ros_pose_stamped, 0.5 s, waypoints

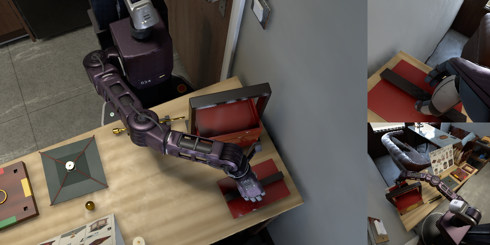R 612 154 71, -18 34 -93, 98 7 -16, 38, tips 13 14 104, 18 64 105, 3 65 105, -10 65 102, -23 67 92. Base. Camera 814 -166 1301, -36 14 -92, 38 92 0
pose: {position: {x: 0.6120, y: 0.1541, z: 0.0706}, orientation: {x: -0.679, y: -0.708, z: -0.061, w: 0.184}}
gripper: {position: 0.0378}
thumb: {thumb_x: 0.0129, thumb_y: 0.0140, thumb_z: 0.1045}
index: {index_x: 0.0180, index_y: 0.0643, index_z: 0.1054}
middle: {middle_x: 0.0035, middle_y: 0.0646, middle_z: 0.1053}
ring: {ring_x: -0.0104, ring_y: 0.0651, ring_z: 0.1021}
little: {little_x: -0.0232, little_y: 0.0666, little_z: 0.0918}
base: {forward: 0.0000, left: 0.0000, turn_left: 0.000}

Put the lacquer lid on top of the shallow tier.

pose: {position: {x: 0.6139, y: 0.1534, z: 0.0406}, orientation: {x: -0.679, y: -0.708, z: -0.061, w: 0.182}}
gripper: {position: 0.0202}
thumb: {thumb_x: 0.0130, thumb_y: 0.0226, thumb_z: 0.1045}
index: {index_x: 0.0180, index_y: 0.0543, index_z: 0.1054}
middle: {middle_x: 0.0035, middle_y: 0.0545, middle_z: 0.1053}
ring: {ring_x: -0.0104, ring_y: 0.0551, ring_z: 0.1021}
little: {little_x: -0.0232, little_y: 0.0565, little_z: 0.0918}
base: {forward: -0.0002, left: 0.0000, turn_left: 0.000}
